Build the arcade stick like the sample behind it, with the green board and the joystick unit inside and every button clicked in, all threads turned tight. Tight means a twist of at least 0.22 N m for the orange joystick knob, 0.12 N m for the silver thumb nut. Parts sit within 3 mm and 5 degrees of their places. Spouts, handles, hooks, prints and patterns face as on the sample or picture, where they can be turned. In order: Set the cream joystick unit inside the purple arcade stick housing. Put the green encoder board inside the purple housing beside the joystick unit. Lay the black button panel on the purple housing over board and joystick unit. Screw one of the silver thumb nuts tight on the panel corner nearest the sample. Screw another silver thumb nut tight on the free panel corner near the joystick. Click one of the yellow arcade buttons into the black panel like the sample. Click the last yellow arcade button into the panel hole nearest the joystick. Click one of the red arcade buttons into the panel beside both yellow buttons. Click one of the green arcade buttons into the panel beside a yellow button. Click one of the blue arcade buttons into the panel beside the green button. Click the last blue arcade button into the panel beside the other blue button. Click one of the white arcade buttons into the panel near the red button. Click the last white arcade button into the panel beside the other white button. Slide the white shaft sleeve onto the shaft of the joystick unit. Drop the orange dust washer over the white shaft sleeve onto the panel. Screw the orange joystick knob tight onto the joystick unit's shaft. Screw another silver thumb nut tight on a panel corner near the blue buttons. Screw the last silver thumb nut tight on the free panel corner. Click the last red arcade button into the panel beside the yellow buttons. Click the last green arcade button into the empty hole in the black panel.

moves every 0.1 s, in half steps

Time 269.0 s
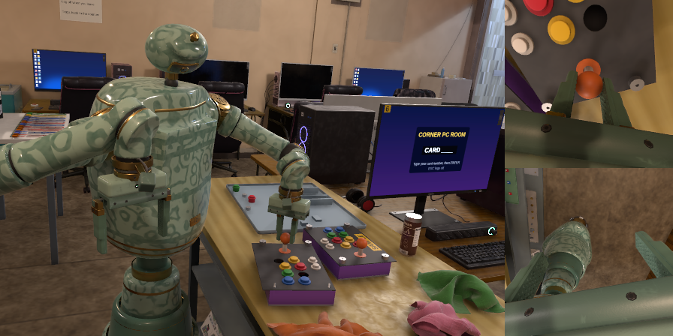C516 R453593432500600500427500432110e386567430 L536638540500600500413500550029e543592611

L501502501499562499500
hold
L500502500500504500500
hold
hold
L500500500500500500500
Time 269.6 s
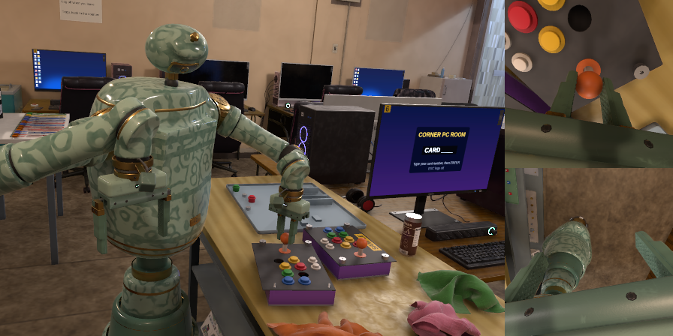C516 R453593432500600500427500432110e386567430 L536638540499600500424499565029e543593611

hold
hold
hold
L500500500499494499510
L500500500499484499500
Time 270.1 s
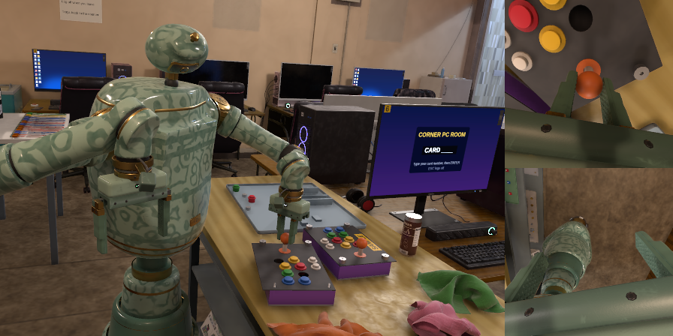C516 R453593432500600500427500432110e386567430 L536638540500600500422500562039e543593611

L500500500500448500500
L500500500500412500500
L500498500500396500500
L499498501500392500500
L499498501500392500500e506486503
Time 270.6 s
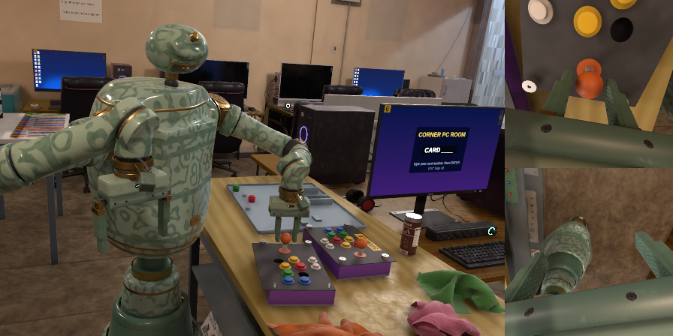C516 R453593432500600500427500432110e386567430 L536638540500600500402500480039e545588611

L500498500500392500500
L500500500500394500500
L500500500500394500500
L499500501500394500500
L499498501500392500500
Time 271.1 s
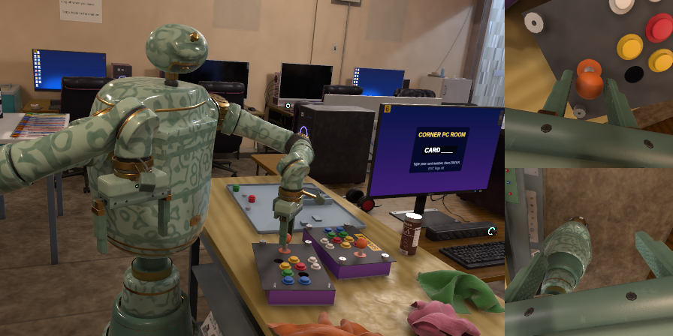C516 R453593432500600500427500432110e386567430 L536638540500600500467500406039e547583611

L500498500500392500500
L500498500500392500500e504488499
L500500500500392500500
L500500500500394500500
L499498501500394500500
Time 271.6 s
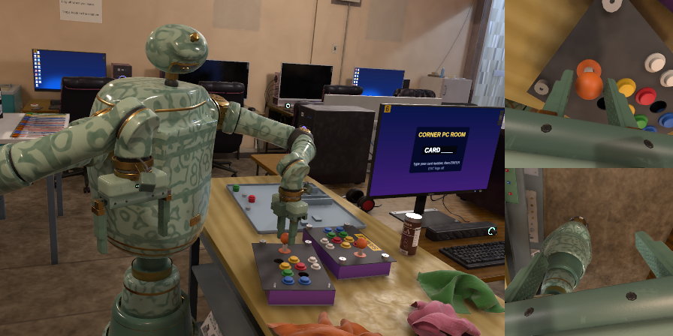C516 R453593432500600500427500432110e386567430 L536638540500600500564500423039e548578611

L499498501500392500500
L500500500500392500500
L500500500500392500500
L500498500500392500500
L499498501499394501500e501488499
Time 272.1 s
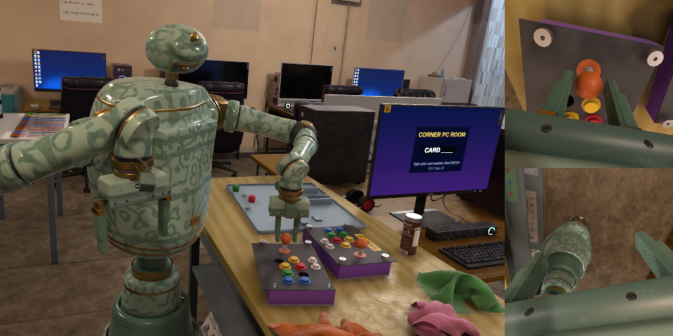C516 R453593432500600500427500432110e386567430 L536638540501600500599499516039e550572609

L499498501499394501500
L500500500500392500500
L500500500501392501500
L500498500500394500500
L500498500500394500500
